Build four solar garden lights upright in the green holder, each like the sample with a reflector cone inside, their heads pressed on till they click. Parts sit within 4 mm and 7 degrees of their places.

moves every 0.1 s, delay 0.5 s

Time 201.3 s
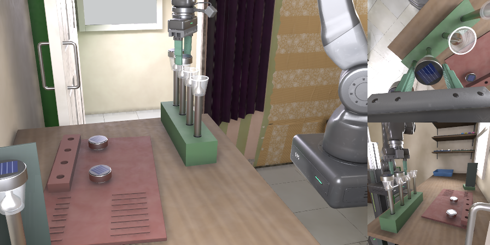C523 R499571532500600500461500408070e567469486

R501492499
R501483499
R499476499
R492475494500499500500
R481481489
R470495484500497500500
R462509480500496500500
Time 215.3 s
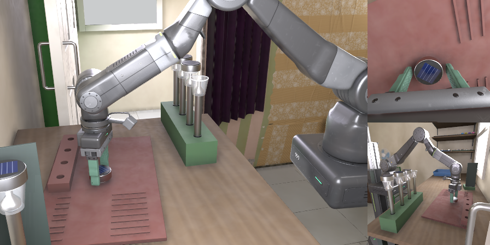C523 R447627456500600500491500400070e519510452

hold
hold
hold
hold
hold
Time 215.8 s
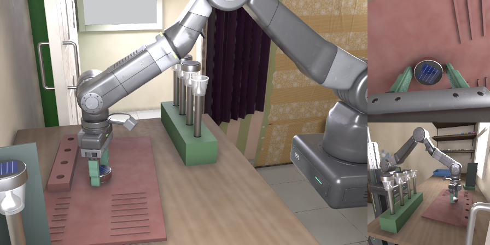C523 R447627456500600500491500400070e519509452

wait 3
R501500501
hold
hold
R501497501
R501493501
R502485501
R504477502
R512469506
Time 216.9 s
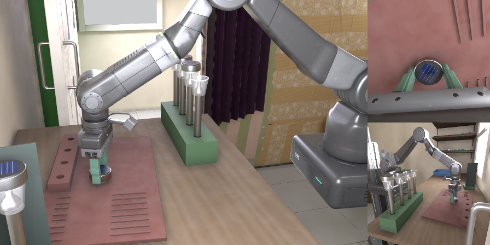C523 R447627456500600500491500400054e519510452

R521465511
R528462515
R531460517500499499500
R533460519
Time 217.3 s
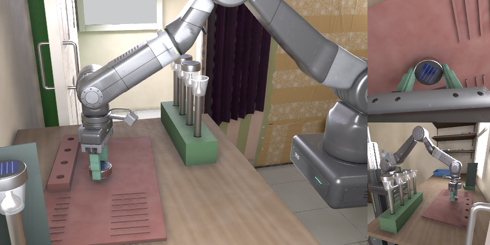C523 R447621457500600500491500400054e521506453

R534461519
R534461519
R535461519
R535462520
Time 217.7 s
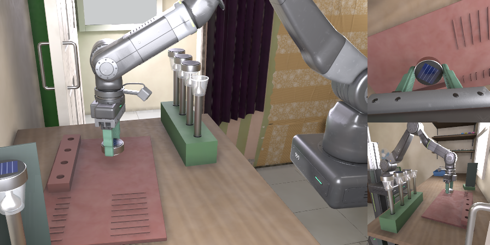C523 R458605463499600500491500400054e533491457

R536463520500499500500
R537464521
R537465520
R538467521
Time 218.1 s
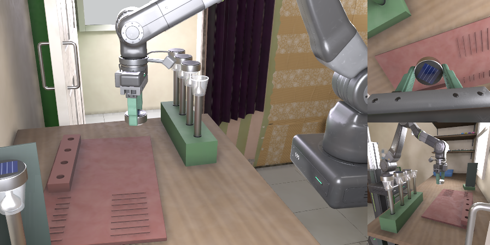C523 R473589471500600500492500400054e549478462

R539469521
R539474522
R536482520
R527496515
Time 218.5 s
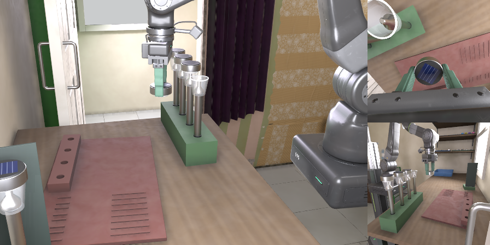C523 R488573480499600500493500400054e568467467

R518507510501499499500
R509510505
R503507502500500500500
R501503500
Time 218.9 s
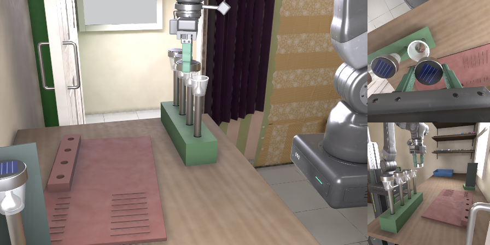C523 R505563489499600499493499400054e585462469

hold
hold
hold
R500504499
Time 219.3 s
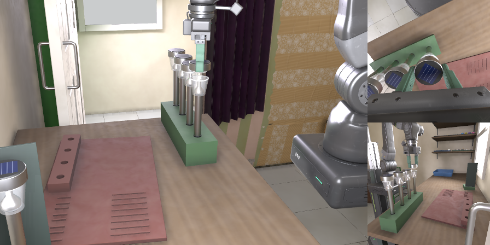C523 R509566491500600500493500400054e587461470

R500509499
R500511499
R501510500
R501510500
R501509500
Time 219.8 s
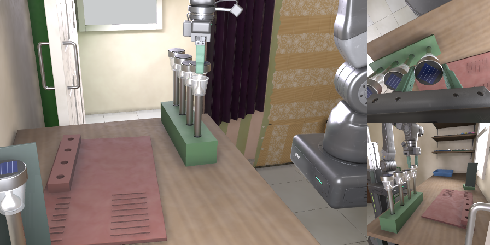C523 R509567491500600500493500400054e587462470

R501510499
R501512499
hold
hold
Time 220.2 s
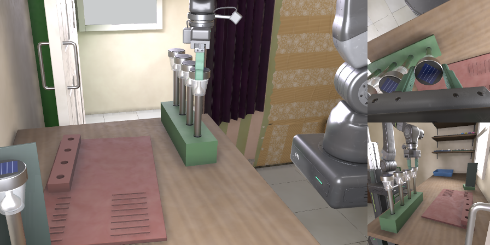C523 R509571491500600500493500400054e584462470

R501506500
R501502500
R501497500
R501493500
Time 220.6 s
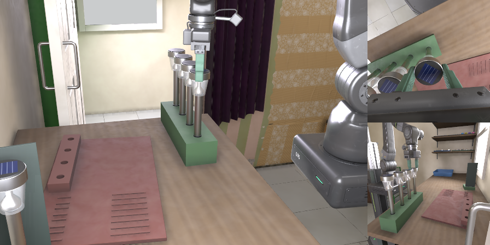C523 R509571491499600500493500400054e584462470

R501493500
hold
hold
hold
R500503499
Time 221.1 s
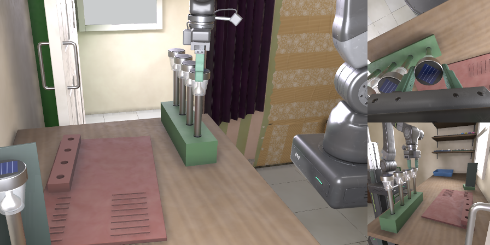C523 R509571491500600500493500400054e585462470

R500506499500500500516
hold
hold
hold
R501500500
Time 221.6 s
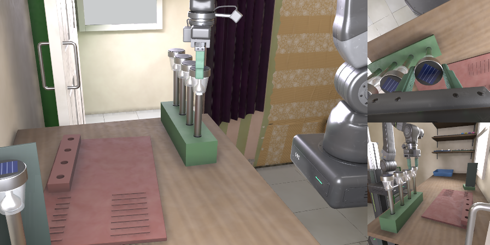C523 R509570491500600500493500400054e585462470

hold
hold
hold
R501494500
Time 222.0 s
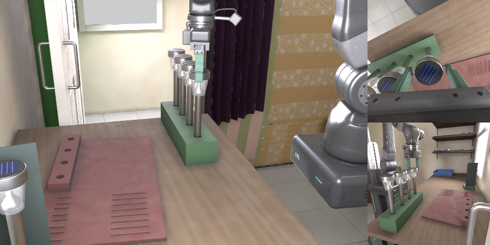C523 R509571491500600500493500400070e584462470

R501488500500500500503
R502481500
R504477499500500500517
R511475498
R518474497500500500534
R523472496
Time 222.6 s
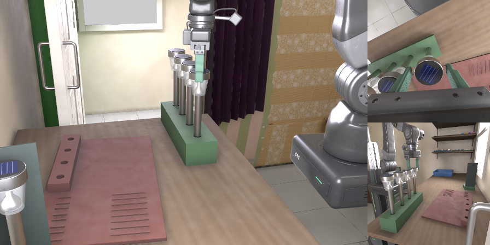C523 R509570491500600500493500400070e585462470

R524472495500500500506
R519478496
R512487498
R505494499
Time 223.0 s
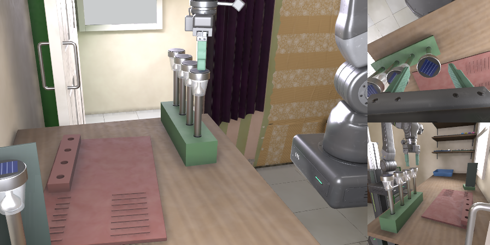C523 R512560491500600500493500400097e595460469

hold
hold
hold
hold
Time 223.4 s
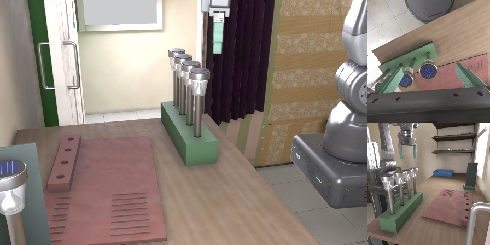C523 R521549489499600500493500400110e606459468

hold
hold
hold
R500500499
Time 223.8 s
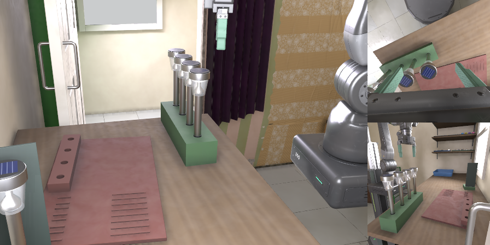C523 R522549489500600500493500400110e607459468

hold
R500500500
hold
R500500500
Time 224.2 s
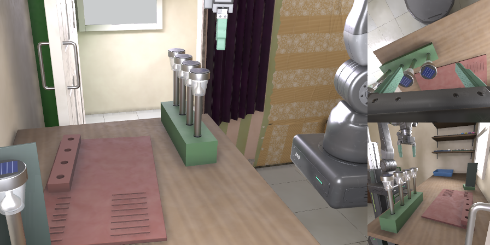C523 R522549489500600500493500400110e607459468

hold
hold
hold
hold
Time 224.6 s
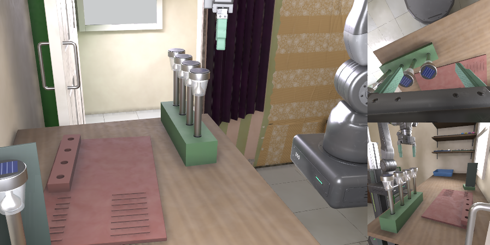C523 R522549489500600500493500400110e606459468

done
